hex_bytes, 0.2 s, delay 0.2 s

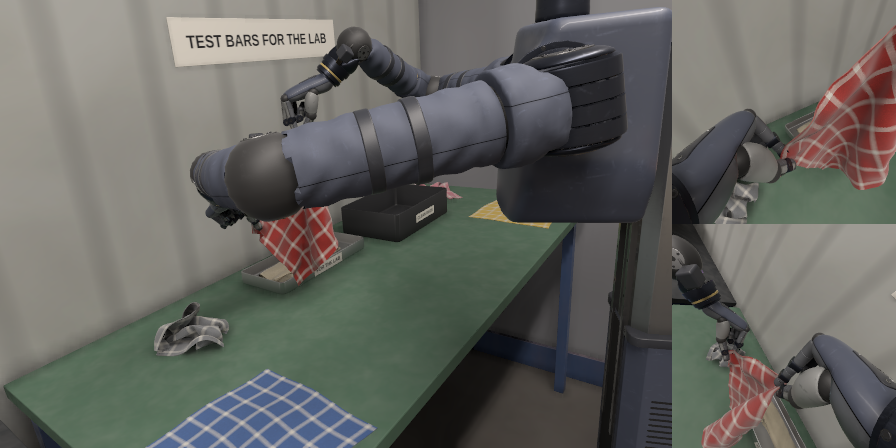R -96 137 1038, -17 98 -7, -98 -17 0, 0, tips 9 38 125, 17 46 124, 6 45 63, -10 43 56, -22 42 51. L -197 293 950, 39 83 41, 62 9 -78, 0, tips 15 -39 125, 17 -51 125, 7 -45 63, -10 -43 56, -22 -41 51. Base. Camera 530, -3 31 95, 100 9 0

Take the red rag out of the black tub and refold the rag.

7AF7B784E8048246D5FF58008008008008008008008008008008008008008008007F482B73C86473D7D8FFF800800800800800800800800800800800800800800800800800800
